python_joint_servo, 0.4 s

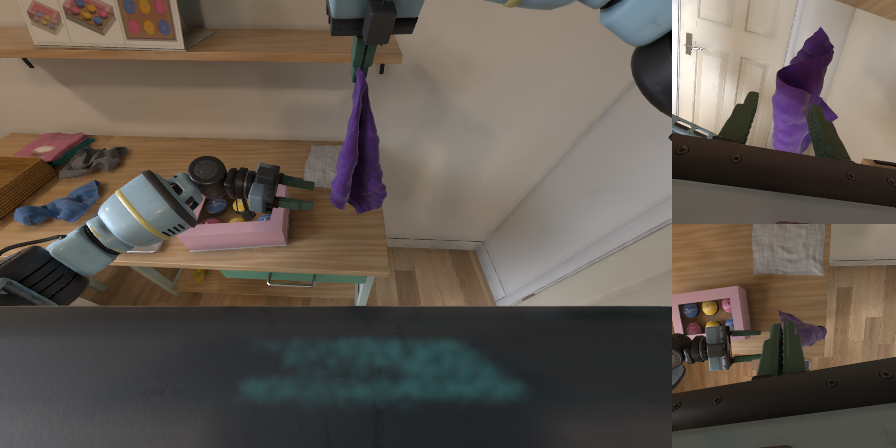R joints 121 17 -83 82 90 -92 -124, 516 -38 436, 40 9 -91, 18 -98 -2, 2. L joints 60 43 -61 96 130 -48 -71, 461 64 205, 1 -97 -25, 100 1 -1, 55. Torso joints 515. Base. Head 0 52. Camera 90 0 573, 62 0 -79, 0 -100 0
right.servo_j([2.113, 0.296, -1.441, 1.437, 1.577, -1.613, -2.158])
right.gripper.move(0.002)
left.servo_j([1.054, 0.755, -1.058, 1.669, 2.276, -0.843, -1.233])
left.gripper.move(0.055)
torso.move(0.515)
base.move(0.000, 0.000, 0.000)
head.move(0.000, 0.908)

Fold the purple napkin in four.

right.servo_j([2.125, 0.370, -1.477, 1.636, 1.414, -1.487, -2.030])
right.gripper.move(0.005)
left.servo_j([1.051, 0.753, -1.060, 1.664, 2.277, -0.845, -1.236])
torso.move(0.516)
head.move(-0.001, 0.908)
